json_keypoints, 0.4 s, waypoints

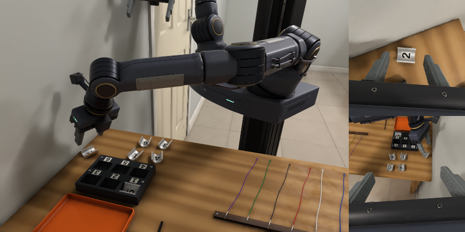R 420 -101 360, 56 50 -66, 71 -70 7, 110. L 689 2 72, 9 -49 -87, -98 -19 0, 56. Camera 883 630 455, -55 -70 -46, -79 61 1
{"right": {"points": [353.3, -160.3, 439.8, 374.4, -55.2, 355.3, 466.5, -146.4, 364.8]}, "left": {"points": [678.6, 61.5, 175.4, 651.8, -4.7, 71.7, 727.0, 9.4, 71.4]}}

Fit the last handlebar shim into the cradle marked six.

{"right": {"points": [353.4, -160.3, 439.7, 374.5, -55.2, 355.2, 466.6, -146.4, 364.8]}, "left": {"points": [678.2, 60.4, 129.1, 651.4, -5.8, 25.3, 726.5, 8.3, 25.0]}}
